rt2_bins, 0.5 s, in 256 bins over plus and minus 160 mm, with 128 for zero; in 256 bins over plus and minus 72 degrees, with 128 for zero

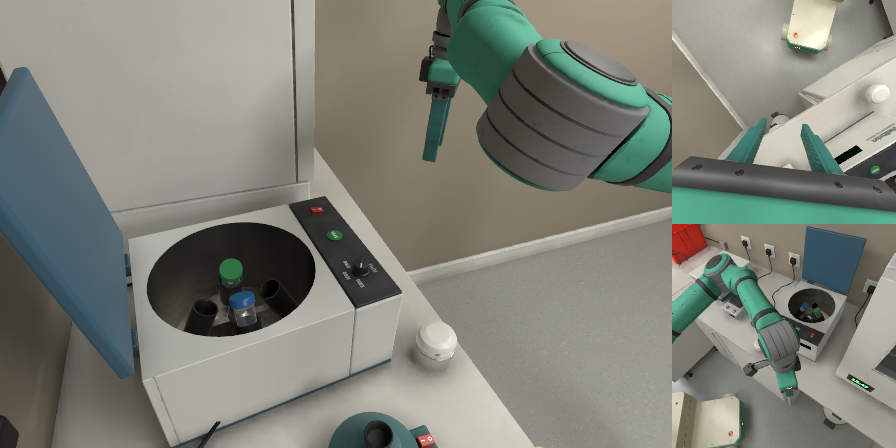R 553 -99 233, 0 0 -100, -7 100 0, 64. Camera 436 643 576, 31 -74 -59, -91 -41 3

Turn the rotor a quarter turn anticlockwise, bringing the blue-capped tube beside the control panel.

0 163 216 139 128 128 154 128
